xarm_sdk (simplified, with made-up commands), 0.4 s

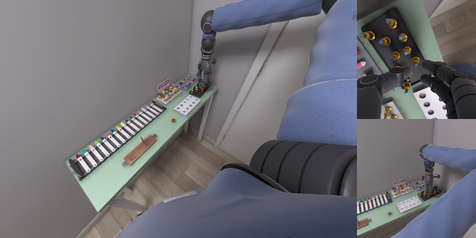R 723 -501 76, -3 -1 -100, -100 1 3, 17, tips 0 -21 177, 15 19 178, -15 19 178. Base. Camera 126 -40 572, 58 -27 -77, -42 -91 0
arm.set_servo_cartesian([722.7, -500.9, 76.3, 178.4, -0.6, -90.4])
arm.set_gripper_position(96)
arm.move_thumb(0.0, -21.0, 176.8)
arm.move_index(15.2, 18.7, 178.1)
arm.move_middle(-15.2, 18.7, 178.1)
base.move(0.0, 0.0, 0.0)

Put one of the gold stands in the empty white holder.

arm.set_servo_cartesian([722.1, -501.4, 56.0, 178.4, -0.6, -90.4])
arm.set_gripper_position(94)
arm.move_thumb(0.0, -20.1, 177.0)
arm.move_index(15.2, 18.9, 178.5)
arm.move_middle(-15.2, 18.9, 178.5)
